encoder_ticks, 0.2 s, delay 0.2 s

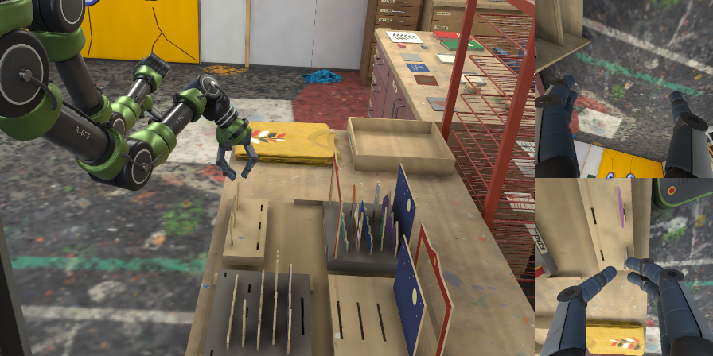R joints -59 40 62 -42 -85 -112, 484 287 151, 9 -2 -100, -97 21 -9, 13, tips 0 -19 145, 12 11 147, -12 12 146. L joints 66 18 89 -37 -108 -70, 231 720 89, 10 22 -97, -99 -3 -11, 126, tips 0 75 145, 12 -74 147, -12 -74 147. Torso joints 699. Camera 325 -986 845, 16 86 -48, 99 -17 4
1376,2499,2752,1566,1078,779,13,0,-19,145,12,11,147,-12,12,146,2802,2249,3058,1627,819,1247,126,0,75,145,12,-74,147,-12,-74,147,699

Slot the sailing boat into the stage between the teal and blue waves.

1371,2518,2705,1564,1100,804,13,0,-19,145,12,12,147,-12,12,146,2802,2249,3058,1627,818,1247,126,0,75,145,12,-74,147,-12,-74,147,699
